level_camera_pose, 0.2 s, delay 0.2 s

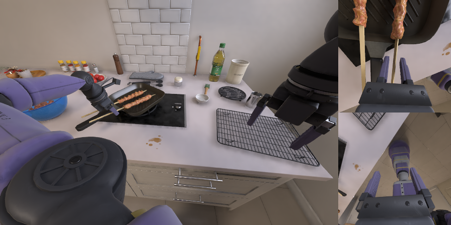R 214 180 151, 0 100 0, 64 0 -77, 68. L -254 335 396, 19 95 24, 78 0 -63, 24. Camera 421, 0 65 76, 100 0 0
R554545288500600500564500423068 L437584349519595524578500437024

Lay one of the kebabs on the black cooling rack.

L437583349519595524578500437017
